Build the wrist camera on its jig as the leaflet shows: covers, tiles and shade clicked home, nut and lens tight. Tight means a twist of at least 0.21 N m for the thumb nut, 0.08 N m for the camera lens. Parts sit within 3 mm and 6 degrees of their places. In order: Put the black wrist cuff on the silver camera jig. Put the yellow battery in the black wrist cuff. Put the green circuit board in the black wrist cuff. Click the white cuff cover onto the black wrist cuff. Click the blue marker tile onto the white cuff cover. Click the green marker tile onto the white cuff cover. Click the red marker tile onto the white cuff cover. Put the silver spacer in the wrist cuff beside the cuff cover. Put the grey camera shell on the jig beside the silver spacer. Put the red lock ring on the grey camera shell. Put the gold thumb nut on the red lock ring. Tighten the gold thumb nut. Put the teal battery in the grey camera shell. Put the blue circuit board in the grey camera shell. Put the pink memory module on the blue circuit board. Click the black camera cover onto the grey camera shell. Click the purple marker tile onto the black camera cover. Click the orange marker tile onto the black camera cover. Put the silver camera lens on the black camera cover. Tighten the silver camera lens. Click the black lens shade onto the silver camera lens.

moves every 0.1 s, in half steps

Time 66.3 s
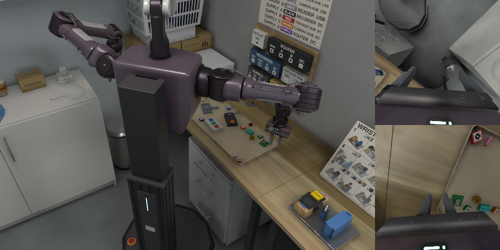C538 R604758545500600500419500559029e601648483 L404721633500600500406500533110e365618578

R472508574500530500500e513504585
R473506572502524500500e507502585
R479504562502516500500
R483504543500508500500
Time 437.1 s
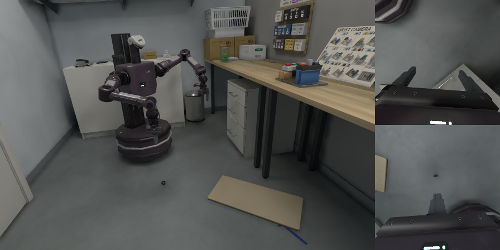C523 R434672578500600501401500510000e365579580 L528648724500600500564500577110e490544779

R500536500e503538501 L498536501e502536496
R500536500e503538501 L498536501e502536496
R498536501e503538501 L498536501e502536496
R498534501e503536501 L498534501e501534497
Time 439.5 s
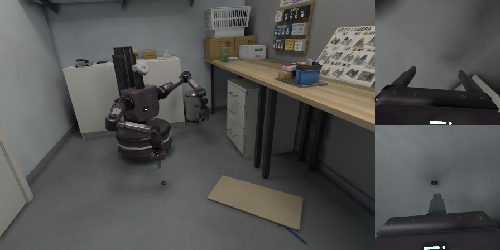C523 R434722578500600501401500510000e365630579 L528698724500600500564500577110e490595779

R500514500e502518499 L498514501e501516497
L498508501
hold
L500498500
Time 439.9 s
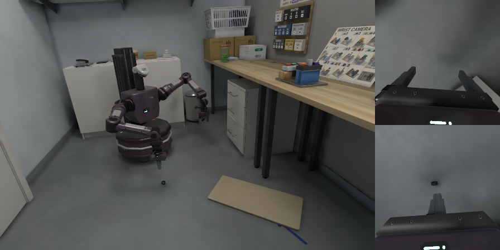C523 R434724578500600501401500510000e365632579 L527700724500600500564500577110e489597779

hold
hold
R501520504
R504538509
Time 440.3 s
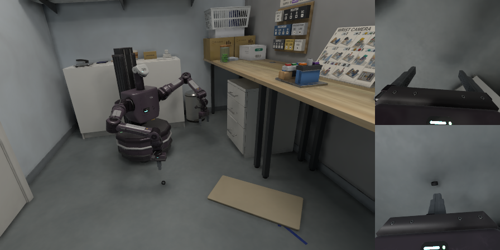C523 R434727578500600501401500510000e365632579 L527700724500600500564500577110e490597779

R506550513500498500500
R509554513500496500500
R506556513500496500500
R506556513
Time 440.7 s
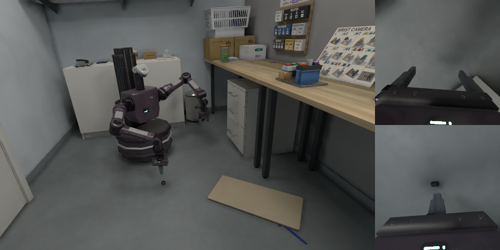C523 R436739581499600501400499508000e369638581 L527700724500600500564500577110e490597779

R506554513499498498500
R507552514499498498500
R507540510499498498500
R503528508
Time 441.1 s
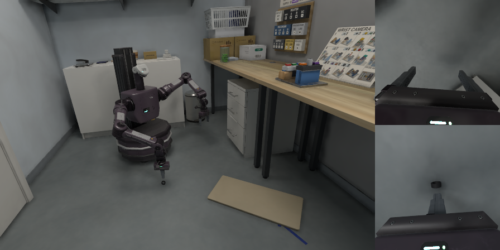C523 R437749583500600500400500506000e373643583 L527700724500600500564500577110e490597779

R501514504
R501504502
hold
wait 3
R502500499
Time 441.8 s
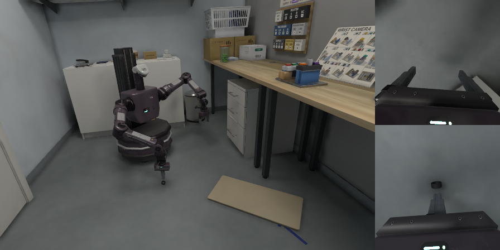C523 R438750584500600500400500506000e373644583 L527700724500600500564500577110e490597779

R503500498
hold
hold
R499504498
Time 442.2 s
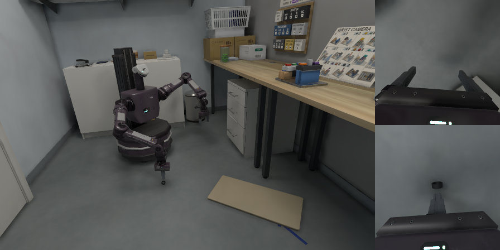C523 R438750584500600500400500506000e374644583 L527700724500600500564500577110e490597779

R498510497
R497512495
R499508491
R499504488
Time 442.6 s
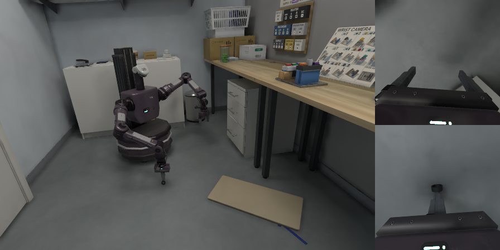C523 R438752582500600500400500506000e374645583 L527700724500600500564500577110e490597779

R499502488
R498500487
R498500487
R500500486
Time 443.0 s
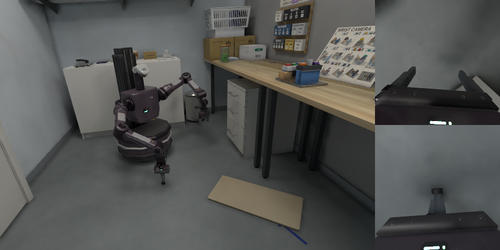C523 R437753579500600500400500506000e374645583 L527700724500600500564500577110e490597779

R498498487
R499496488
R499496488500500500540
R500492486500500500540
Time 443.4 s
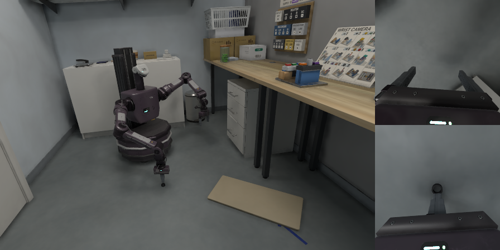C523 R437752577500600500400500506000e374645583 L527700724500600500564500577110e490597779

R499486484500500500540
R499482484500500500540
R499482484500500500536
R500484486
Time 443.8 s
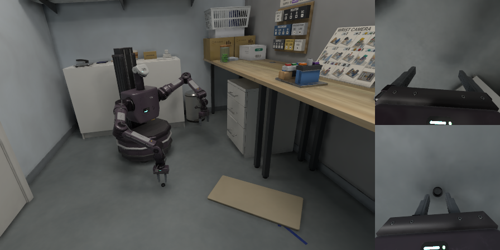C523 R437749573500600500400500506046e374643583 L527700724500600500564500577110e490597779

R499490491
hold
hold
hold
R501514504
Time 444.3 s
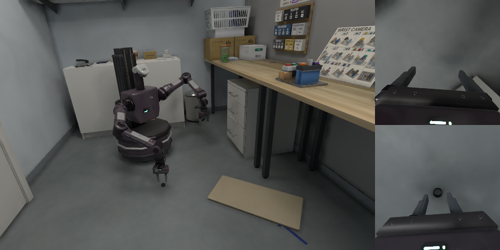C523 R437748572500600500400500506046e374643583 L527700724500600500564500577110e490597779

R500530507
R498538508
R501536504
R501528502
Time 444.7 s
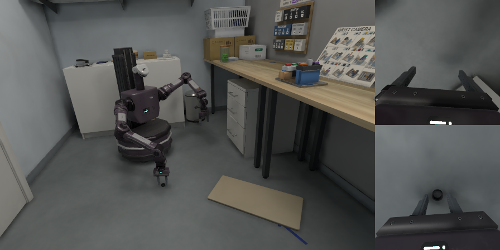C523 R437756573500600500400500506046e376646584 L527700724500600500564500577110e490597779

R500518500
R500508500
Re506496501
hold
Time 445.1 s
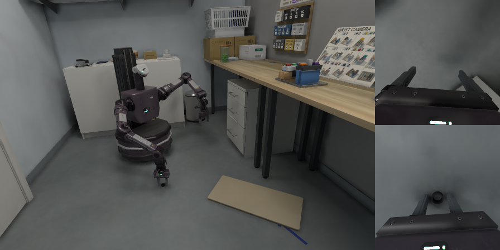C523 R437758573500600500400500506046e377647585 L527700724500600500564500577110e490597779

R500498500500500500477
hold
hold
hold
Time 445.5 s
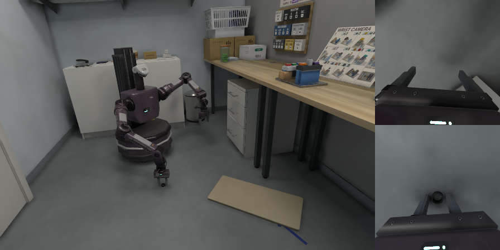C523 R437758573500600500400500506035e377647585 L527700724500600500564500577110e490597779

hold
hold
hold
R500498500499500498494
hold
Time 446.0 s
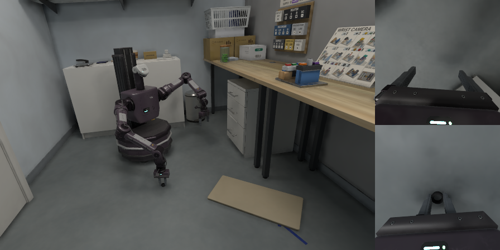C523 R437758573500600500400500506027e377647585 L527700724500600500564500577110e490597779

hold
hold
R498484501
R498466501
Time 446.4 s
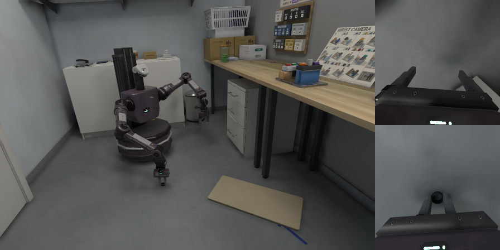C523 R437757573500600500400500506027e376646584 L527700724500600500564500577110e490597779

R502446499
R500434500
R500418500
R500410500501500502500
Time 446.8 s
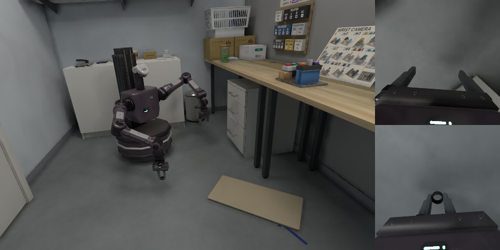C523 R437740573501600500400501506027e372640582 L527700724500600500564500577110e490597779

R500408500
R498414501
R498428501e494466495
R500446500e498466497
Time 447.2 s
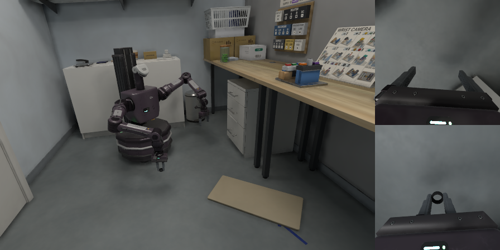C523 R437723573500600500400500506027e368632580 L527700724500600500564500577110e490597779

R500470500
hold
R498498501
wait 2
R500496500 L500496500
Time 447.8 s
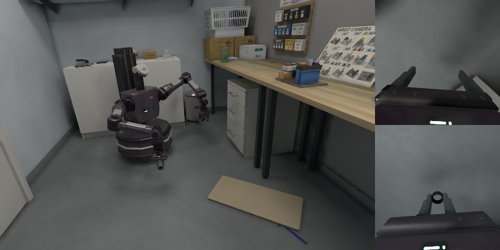C523 R437721573500600500400500506027e368629579 L527700724500600500564500577110e490597779

R500490500e503490501 L500490500e501492497
R500482500e503482501 L498482501e501482497
R500476500e503478501 L498474501e503476498
R500472500e503472501 L500470500e503470498
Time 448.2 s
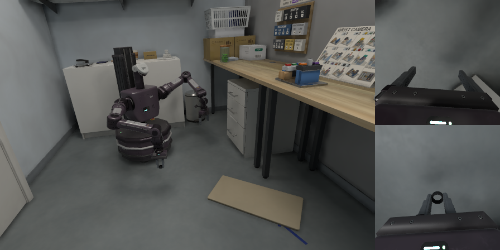C523 R437717573500600500400500506027e368626579 L527697724500600500564500577110e489594779

R500466500e503466501 L500466500e502464496
R500460500e502462499 L498460501e501460497
R500452500e500460500 L498452501e499458498
R498450501e500460500 L498448501e499458498
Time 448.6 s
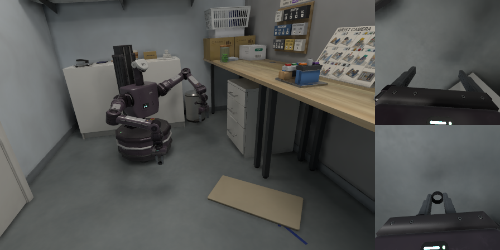C523 R437708573500600500400500506027e368617579 L527688724500600500564500577110e489586779

R498456501e500462500 L500456500e501460497
R500462500e503464501 L500462500e502464496
R500464500e503466501 L498462501e502464496
R499464498e503466501 L500462500e503464498
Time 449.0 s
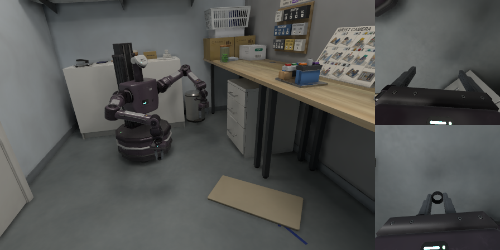C523 R437699573500600500400500506027e368609579 L527679724500600500564500577110e489578780

R497460499e503462501 L500458500e502460496
R498460501e503462501 L498460501e502460496
R500458500e503462501 L498460501e502458496
R500462500e503462501 L498462501e504458495
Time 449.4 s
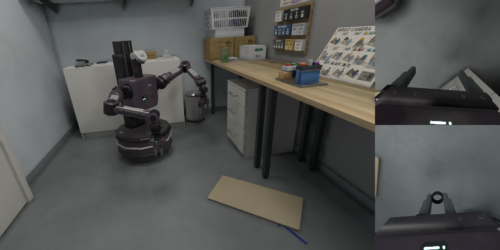C523 R437691573500600500400500506027e368600579 L528670724500600500564500577110e489569780

R500460500e503458501 L500458500e502458496
R498460501e503460501 L500458500e502460496
R500460500e503462501 L498458501e502460496
R498458501e503462501 L498456501e502458496
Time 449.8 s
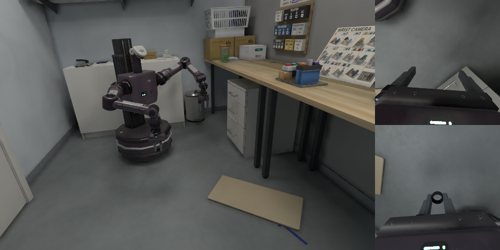C523 R437682573500600500400500506027e368591579 L528662724500600500564500577110e489560780

R498456501e503460501 L498458501e502458496
R500458500e503460501 L497458499e502458496
R500458500e503460501 L497456499e502458496
R498458501e503460501 L500456500e502458496
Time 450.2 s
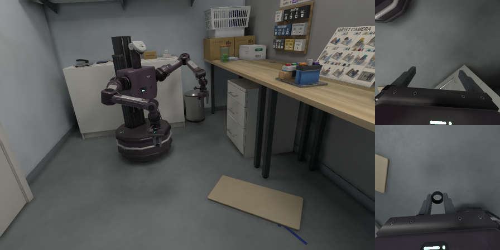C523 R437673573500600500400500506027e368582579 L527652724500600500564500577110e489551780

R498458501e503460501 L500458500e502458496
R500460500e503460501 L498460501e502458496
R500460500e503462501 L498460501e502458496
R499456498e503460501 L498456501e502458496
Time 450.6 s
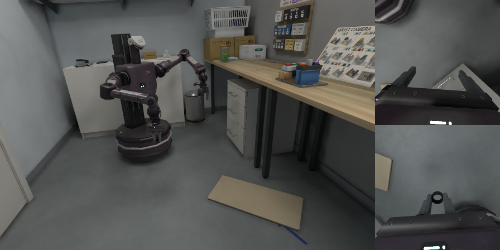C523 R437664573500600500400500506027e368573579 L528644724500600500564500577110e489542780

R497458499e503460501 L498456501e502458496
R498456501e503458501 L498456501e502456496
R498456501e503458501 L498456501e502456496
R500456500e503460501 L500456500e504456495
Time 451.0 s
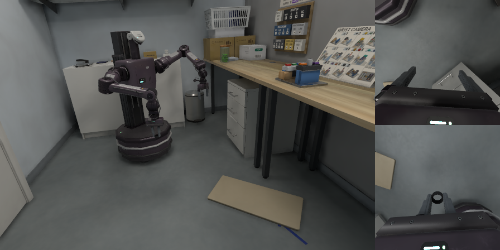C523 R437655573500600500400500506027e367564579 L527634724500600500564500577110e489533780

R500458500e503458501 L500456500e504456495
R498456501e503456501 L498454501e502454496
R498454501e503456501 L498454501e502454496
R498454501e503456501 L497454499e501454494
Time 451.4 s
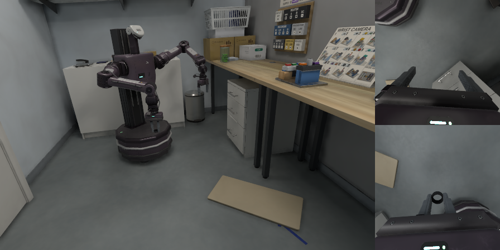C523 R437645573500600500400500506027e367554579 L528625724500600500564500577110e489523780

R500458500e503460501 L497458499e501458494
R499464498e503466501 L498464501e502462496
R497462499e503466501 L498462501e504462495
R498458501e503462501 L498456501e502460496
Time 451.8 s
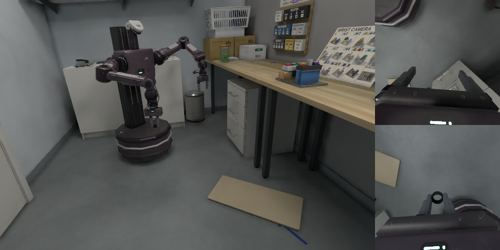C523 R437637573500600500400500506027e367546579 L528616724500600500564500577110e489515780

R498460501e503462501 L498458501e502460496
R498462501e504462499 L498462501e504460495
R500460500e504460499 L498460501e504458495
R500460500e506460501 L498458501e504456495
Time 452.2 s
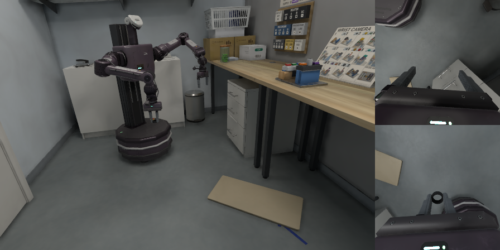C523 R437628573500600500400500506027e368537579 L528608724500600500564500577110e489506780

R498464501e506462501 L498464501e504458492
R498472501e506468501 L498472501e506464491
R500478500e503476501 L498478501e505474494
R500484500e503486501 L498482501e502484496
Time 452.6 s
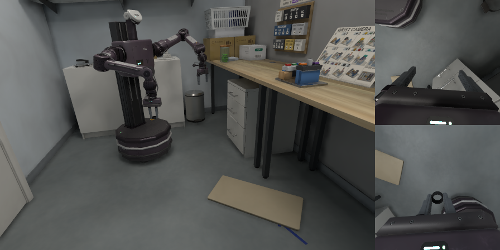C523 R437622573500600500400500506027e368530579 L528601724500600500564500577110e490498779

R498490501e503494501 L498490501
L497494499
hold
hold
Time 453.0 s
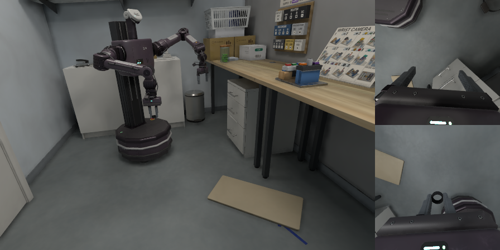C523 R437621573500600500400500506027e368529579 L528600724500600500564500577110e490497779

hold
R498496501 L498496501
R498490501e503494501 L498490501e502492496
R499484498e503486501 L498482501e502484496
R499476498e504478499 L498474501e504476495
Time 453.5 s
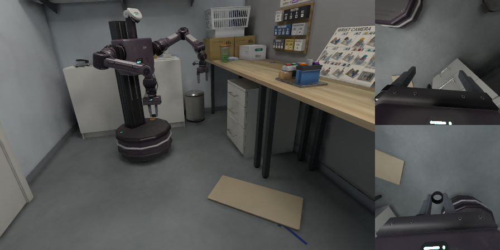C523 R437618573500600500400500506027e368527579 L528598724500600500564500577110e489496779

R498470501e504470499 L498468501e503468493
R498462501e503464501 L498462501e503462493
R498456501e503460501 L498456501e502458496
R498450501e503456501 L498448501e502454496
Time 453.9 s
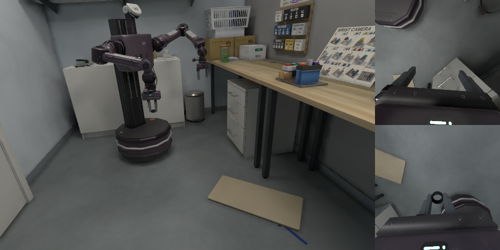C523 R437610573500600500400500506027e368520579 L528589724500600500564500577110e489488780

R498446501e503454501 L498446501e501452497
R497450499e503456501 L497450499e501454494
R497460499e503462501 L497460499e503458493
R498462501e506464501 L498462501e503460493
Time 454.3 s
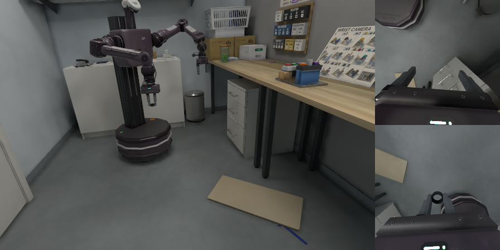C523 R437600573500600500400500506027e367510579 L528579724500600500564500577110e489479780

R500462500e506464501 L498462501e504460495
R498456501e503460501 L498454501e502458496
R497458499e503460501 L498456501e502458496
R497460499e504462499 L498460501e503458493
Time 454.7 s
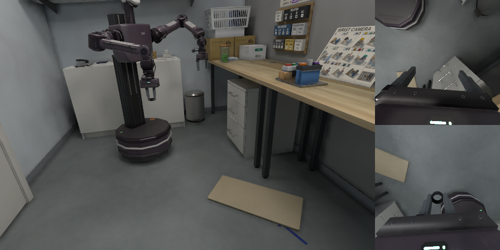C523 R437591573500600500400500506027e367501579 L528570724500600500564500577110e489470780

R498462501e506464501 L498462501e503460493
R498462501e506464501 L498460501e504462495
R498458501e503460501 L498456501e502458496
R498460501e506462501 L497460502e503458493
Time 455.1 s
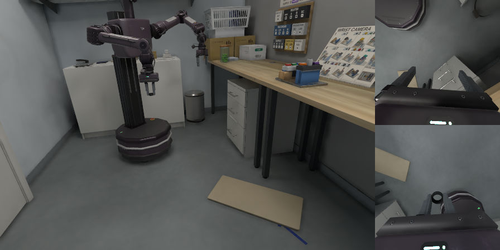C523 R437582573500600500400500506027e367493579 L528562724500600500564500577110e489462780

R498462501e506464501 L496462501e503460493
R497462499e506464501 L497462499e504462495
R497462499e504462499 L498460501e504460495
R498458501e503460501 L498456501e503456493
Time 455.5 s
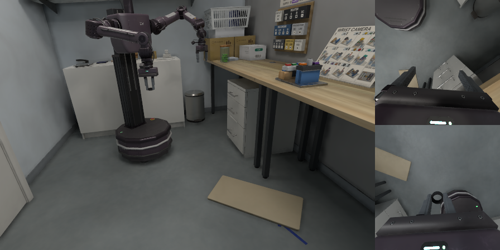C523 R437574573500600500400500506027e367484579 L528554724500600500564500577110e489453780

R498458501e504462499 L498456501e503458493
R497458499e506462501 L498460501e504460495
R497458499e506460501 L498458501e504458495
R498458501e506458501 L497456502e503454493
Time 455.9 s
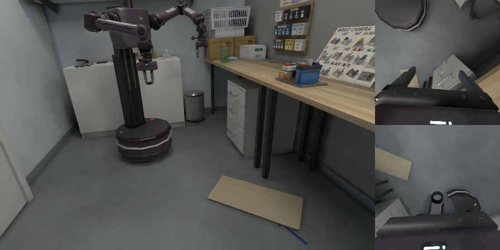C523 R437565573500600500400500506027e367475579 L528544724500600500564500577110e489444780

R498460501e506460501 L497458502e503456493
R498460501e506462501 L497460499e504458492
R498460501e506462501 L497460499e504458492
R498458501e506460501 L498456501e503456493
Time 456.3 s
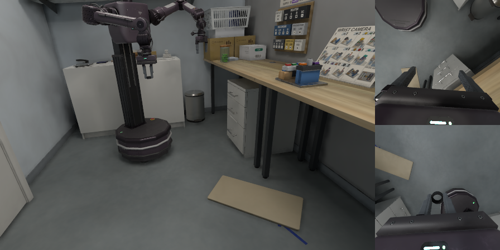C523 R437556573500600500400500506027e367467579 L528536724500600500564500577110e489435780

R497460499e506462501 L497458502e503458493
R497460499e504462499 L497460502e504460495
R497458499e506462501 L498458501e504458495
R498454501e506458501 L498454501e503454493
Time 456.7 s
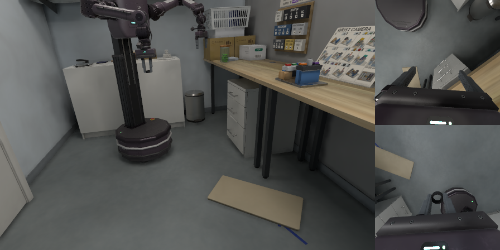C523 R437547573500600500400500506027e367458579 L528527724500600500564500577110e489427780

R498456501e506458501 L498456501e503456493
R498462501e506462501 L496460501e504458492
R498468501e506464501 L496468501e506460491
R498476501e506472501 L498476501e506466491
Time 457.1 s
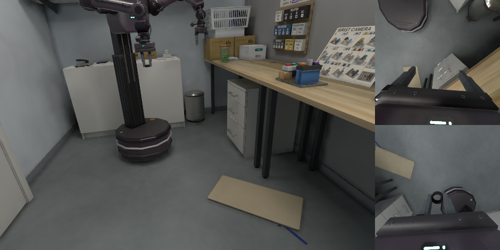C523 R437539573500600500400500506027e367449579 L528519724500600500564500577110e489418780

R497484499e506482501 L498484501e504478492
L497490502
R498496501
hold
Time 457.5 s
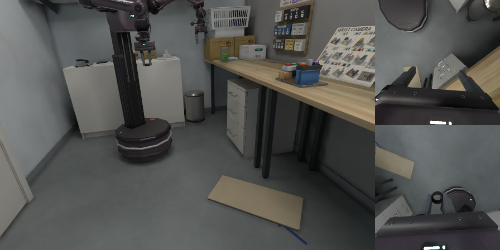C523 R437538573500600500400500506027e368447579 L528518724500600500564500577110e489415780

hold
hold
hold
B503499504
B507497511
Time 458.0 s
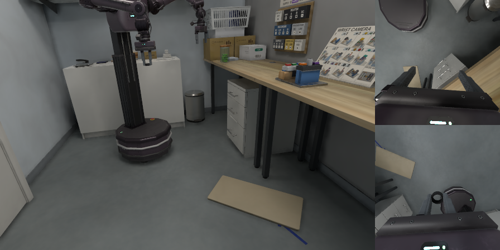C523 R439538573500600500400500506027e368447579 L528518725500600500563500578110e489415780

B512496518
L501498497 B516494524
B520493531
B524492537
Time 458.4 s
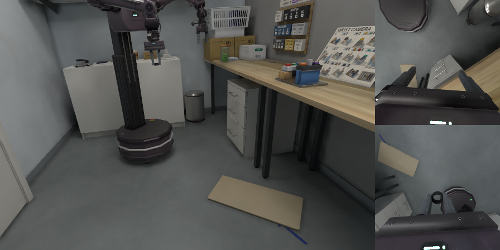C523 R454538571500600500400500497027e382447572 L530518730500600500557500582110e488415781

B528491543
B532489549
B535488554
B538488559
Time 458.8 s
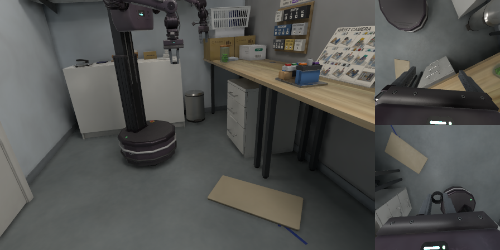C523 R483538571500600500402500482027e409447562 L534518740500600500543500590110e484415784

B541487564
B544486568
B547485572
B549485575
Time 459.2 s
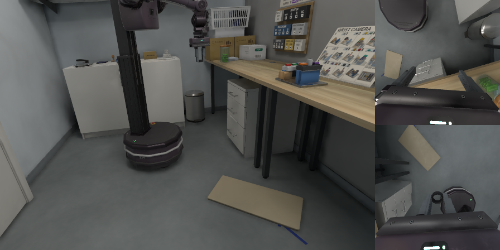C523 R521538579500600500408500462027e450447554 L535518754500600500523500597110e478415787

B551485577
B553484580
B554484581
B554484583
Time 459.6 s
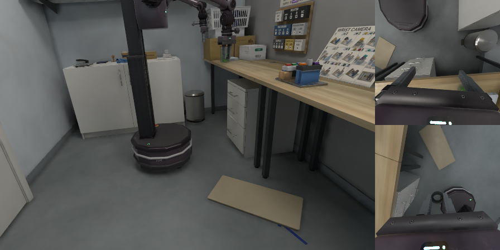C523 R563538598500600500420500440027e500447556 L534518771500600500499500600110e470415788

B554484583
B555484583
B555484583
B554484582
